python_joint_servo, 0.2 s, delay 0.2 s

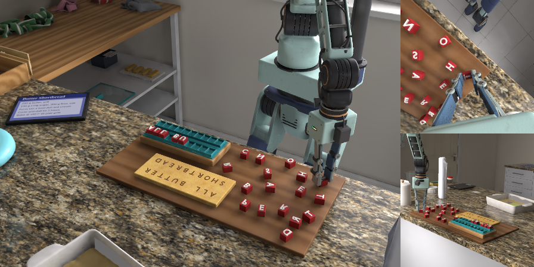R joints -35 32 10 109 -8 40 161, 371 320 43, 0 0 -100, -93 36 0, 23. Torso joints 417. Base. Camera 1244 753 785, -59 -59 -55, -70 72 -2
arm.servo_j([-0.617, 0.558, 0.171, 1.899, -0.143, 0.697, 2.814])
arm.gripper.move(0.023)
torso.move(0.417)
base.move(0.000, 0.000, 0.000)

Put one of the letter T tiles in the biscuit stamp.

arm.servo_j([-0.569, 0.480, 0.184, 1.908, -0.125, 0.764, 2.738])
arm.gripper.move(0.017)
